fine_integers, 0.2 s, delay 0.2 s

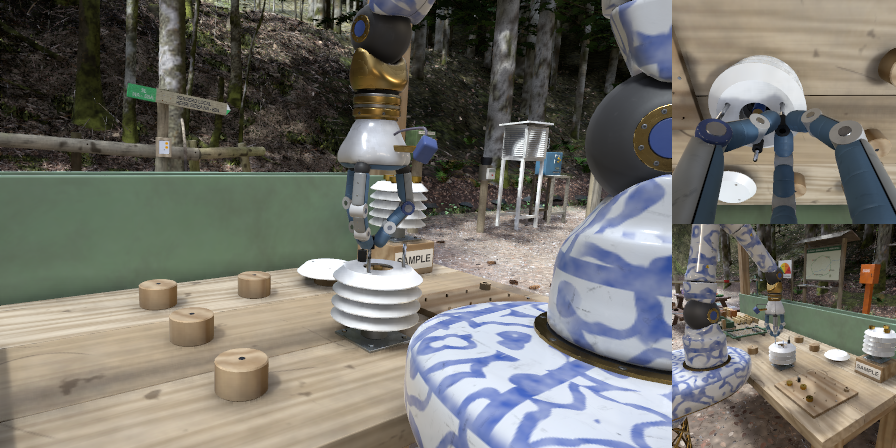R 370 40 151, 0 0 -100, 50 86 0, 7, tips 0 -12 146, 9 5 146, -10 5 146. Camera -109 438 266, 80 -57 -16, -58 -82 4
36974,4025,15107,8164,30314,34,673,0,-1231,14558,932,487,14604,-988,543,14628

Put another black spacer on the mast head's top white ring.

36969,4011,14908,8158,30310,38,0,0,-114,13955,-643,-243,13613,665,-418,13604
